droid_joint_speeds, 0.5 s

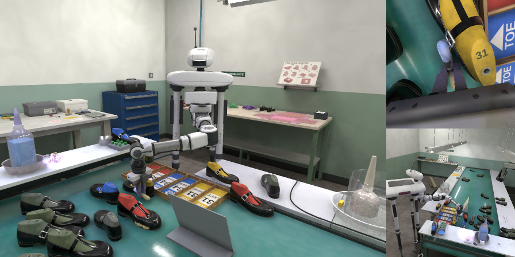R joints -6 88 96 86 89 88 57, 689 -330 731, -5 6 -100, -69 72 8, 14. Torso joints 527. Base. Camera 1774 -180 1326, -97 8 -24, 8 100 2

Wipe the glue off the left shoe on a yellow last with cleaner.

[-0.21, 0.01, 0.01, 0.03, -0.01, 0.00, 0.16, 1.00, 0.000, 0.000, -0.001, -0.003]
